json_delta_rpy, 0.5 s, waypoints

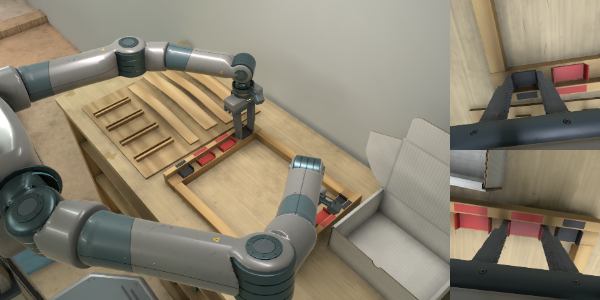R 589 -434 46, 0 0 -100, -100 -5 0, 59. L 742 -26 47, 1 0 -100, -100 -5 -1, 44. Base. Camera 81 -837 1033, 40 57 -72, 79 -62 -5

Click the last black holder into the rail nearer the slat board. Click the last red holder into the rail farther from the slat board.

{"right": {"position": {"x": 1.2, "y": -0.7, "z": -1.5}, "rotation": {"roll": 0.0, "pitch": 0.6, "yaw": 0.0}, "grip": 0.55}, "left": {"position": {"x": 1.3, "y": -0.6, "z": -2.1}, "rotation": {"roll": 0.1, "pitch": 0.1, "yaw": 0.0}, "grip": 0.43}, "base": {"forward": 0.1, "left": 0.0, "turn_left": 0.0}}
